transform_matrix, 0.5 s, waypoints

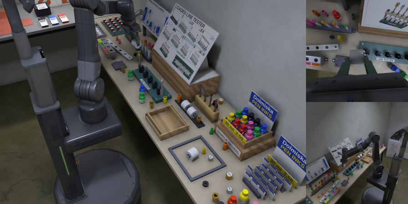R 432 275 220, 22 5 -97, 22 -98 0, 37. Base. Camera -170 -1174 1088, 33 68 -65, 89 -45 -1
matrix: 0.952 0.215 0.218 0.432 0.209 -0.977 0.052 0.275 0.224 -0.004 -0.975 0.220; gripper: 0.037
base: 0.000 0.000 0.000

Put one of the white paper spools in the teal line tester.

matrix: 0.966 0.021 0.257 0.434 0.021 -1.000 0.003 0.192 0.257 0.002 -0.966 0.172; gripper: 0.035
